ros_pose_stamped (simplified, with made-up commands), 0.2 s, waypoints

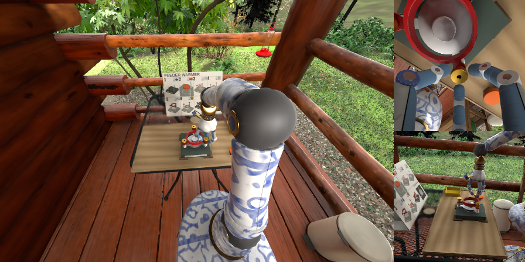R 450 7 846, 0 1 -100, 7 -100 -1, 32, tips 0 -24 146, 21 12 146, -21 12 146. Camera 19 137 1378, 67 -12 -73, -18 -98 0
pose: {position: {x: 0.4504, y: 0.0070, z: 0.8461}, orientation: {x: -0.999, y: -0.033, z: -0.001, w: 0.003}}
gripper: {position: 0.0321}
thumb: {thumb_x: 0.0000, thumb_y: -0.0241, thumb_z: 0.1464}
index: {index_x: 0.0208, index_y: 0.0116, index_z: 0.1463}
middle: {middle_x: -0.0211, middle_y: 0.0118, middle_z: 0.1463}

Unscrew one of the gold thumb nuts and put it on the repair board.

pose: {position: {x: 0.4504, y: 0.0071, z: 0.8460}, orientation: {x: -0.973, y: 0.229, z: -0.001, w: 0.002}}
gripper: {position: 0.0318}
thumb: {thumb_x: 0.0000, thumb_y: -0.0237, thumb_z: 0.1463}
index: {index_x: 0.0206, index_y: 0.0117, index_z: 0.1462}
middle: {middle_x: -0.0212, middle_y: 0.0118, middle_z: 0.1463}
